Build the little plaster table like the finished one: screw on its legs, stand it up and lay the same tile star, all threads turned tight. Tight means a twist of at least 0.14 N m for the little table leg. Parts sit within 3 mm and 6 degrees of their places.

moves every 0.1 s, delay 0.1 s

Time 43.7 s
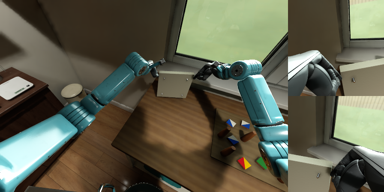C548 R570598370449584520531496595000t521544580i517551625m506543574e598587270 L519598375553584510513504401000t521456580i517449625m506457574e445582299 E505548

B503509503
B503508503
B502506503
B502505502
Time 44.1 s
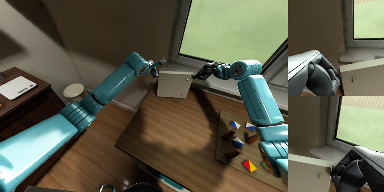C548 R570598370449584520531496595000t521544580i517551625m506543574e597587270 L519598375553584510513504401000t521456580i517449625m506457574e445582299 E505548

Ri501499499 Li500501499 B501504501
hold
B500501500
B501501501
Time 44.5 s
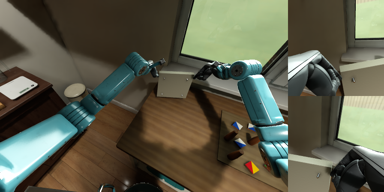C548 R570598370449584520531496595000t521544580i517551625m506543574e597587270 L519598375553584510513503401000t521456580i517449625m506457574e445582299 E505548

B501503501
B502505502
Li500500499 B502507502
B503508503
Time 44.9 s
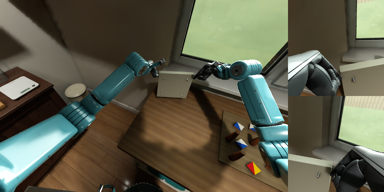C548 R569598370449584520531496595000t521544580i517551625m506543574e597587270 L519598375553584510513504401000t521456580i517449625m506457574e445582299 E505548

B503509503
Ri501498499 Li501501499 B503509503
Li501501499 B503509503
Li501501499 B502508503
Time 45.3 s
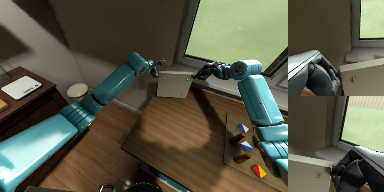C548 R569598370449584520531496595000t521544580i517551625m506543574e597587270 L519598375553584510513503401000t521456580i517449625m506457574e445582299 E505548

Li501501499 B502507502
Li501502499 B502505502
B501503501
hold
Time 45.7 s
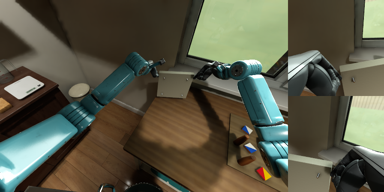C548 R570598370449584520531496595000t521544580i517551625m506543574e597587270 L519598375553584510513504401000t521456580i517449625m506457574e445582299 E505548

Li501502499
Li501502499
Li501502499
Li501502499
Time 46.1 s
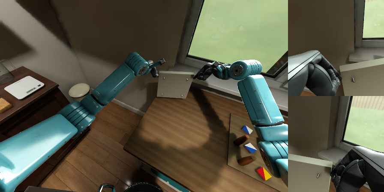C548 R569598370449584520531496595000t521544580i517551625m506543574e597587270 L519598375553584510513504401000t521456580i517449625m506457574e444582299 E505548

Li501502499
Ri501499499 Li501502499
Li501502499
Li501502499
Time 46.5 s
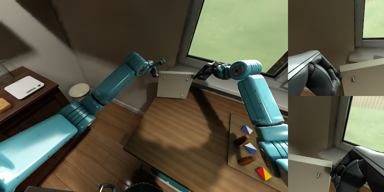C548 R569598370449584520531496595000t521544580i517551625m506543574e597587270 L519598375553584510513504401000t521456580i517449625m506457574e444582299 E505548

Li501502499
Li501502499
Li501502499 E490500
Li501502499 E466499
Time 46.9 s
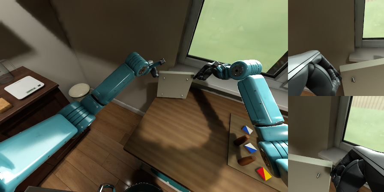C548 R569598370449584520531496595000t521544580i517551625m506543574e597587270 L519598375553584510513504401000t521456580i517449625m506457574e444582299 E505548

Li501503499 E433498
E401497
E375497
E361497
